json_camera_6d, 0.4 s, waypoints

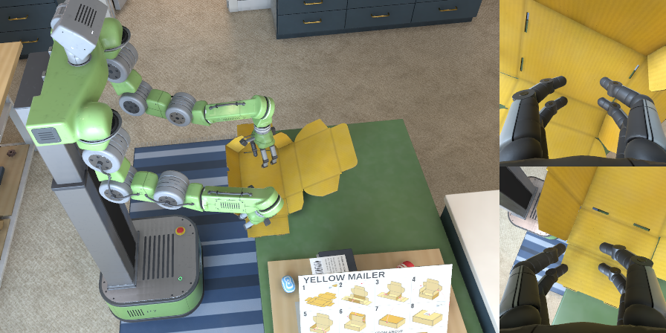R 21 180 1805, -15 28 95, 88 -40 26, 50, tips 19 -33 147, 18 33 147, -18 33 147, -18 -33 146. L 53 -34 1925, 5 67 74, -44 -65 62, 49, tips 18 33 147, 18 -32 146, -18 -33 147, -18 33 146. Base. Camera 2350, -5 -63 -78
{"right": {"position": [0.021, 0.180, 1.805], "rotation": [-0.449, -0.872, 0.192, 0.881, -0.398, 0.255], "gripper": 0.050, "thumb": [0.019, -0.033, 0.147], "index": [0.018, 0.033, 0.147], "middle": [-0.018, 0.033, 0.147], "ring": [-0.018, -0.033, 0.146]}, "left": {"position": [0.053, -0.034, 1.925], "rotation": [-0.895, 0.362, -0.261, -0.443, -0.652, 0.616], "gripper": 0.049, "thumb": [0.018, 0.033, 0.147], "index": [0.018, -0.032, 0.146], "middle": [-0.018, -0.033, 0.147], "ring": [-0.018, 0.033, 0.146]}, "base": [0.000, 0.000, 0.000]}

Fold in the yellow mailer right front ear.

{"right": {"position": [-0.025, 0.200, 1.804], "rotation": [-0.493, -0.839, 0.230, 0.856, -0.420, 0.303], "gripper": 0.050, "thumb": [0.019, -0.033, 0.147], "index": [0.018, 0.033, 0.147], "middle": [-0.018, 0.033, 0.147], "ring": [-0.018, -0.034, 0.147]}, "left": {"position": [0.055, 0.000, 1.959], "rotation": [-0.971, 0.209, -0.114, -0.231, -0.715, 0.660], "gripper": 0.050, "thumb": [0.018, 0.033, 0.147], "index": [0.018, -0.033, 0.146], "middle": [-0.018, -0.033, 0.147], "ring": [-0.018, 0.033, 0.147]}, "base": [0.000, 0.000, 0.000]}
